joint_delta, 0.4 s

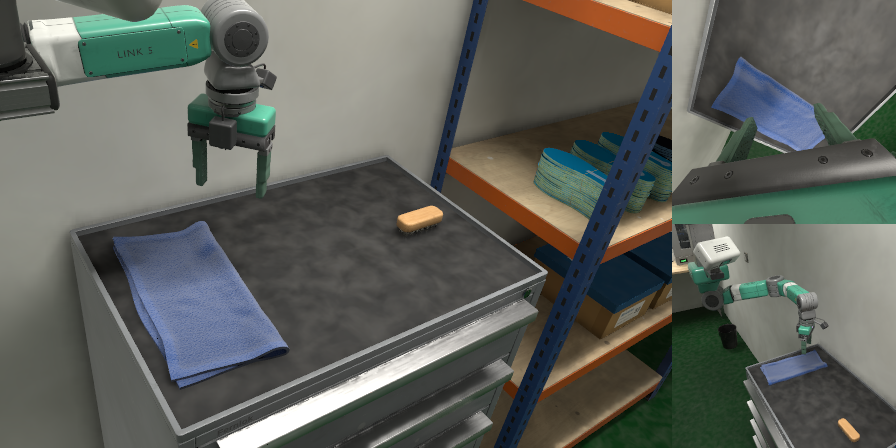R joints -68 98 86 77 -97 -95 127, 510 295 169, 1 0 -100, 69 -73 0, 80. Torso joints 188. Base. Camera 161 -399 640, 52 65 -56, 82 -56 11

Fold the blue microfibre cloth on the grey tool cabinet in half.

R552501497461502490486500 B500500500
